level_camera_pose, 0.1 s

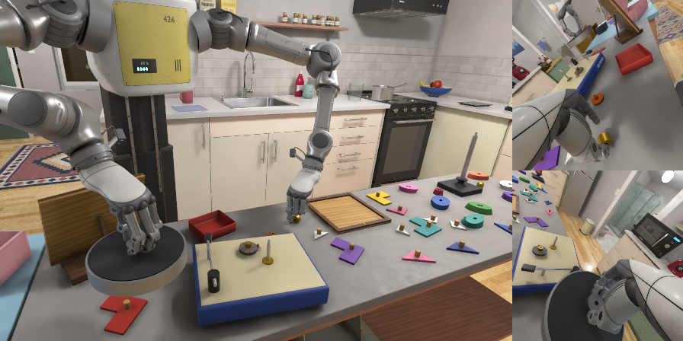R -205 326 463, 0 100 0, 88 0 -48, 29, tips 15 29 134, 25 73 136, 6 75 135, -11 69 131. L 136 471 818, -1 100 0, 51 0 86, 25, tips 14 -22 134, 17 -79 135, 7 -47 80, -11 -44 72. Camera 504, 1 37 93, 100 -3 0
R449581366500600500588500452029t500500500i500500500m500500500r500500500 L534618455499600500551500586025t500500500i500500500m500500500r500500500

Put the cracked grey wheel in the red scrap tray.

R449581366500600500588500452014t500535486i497477493m500488496 L534620454500600500550500586025
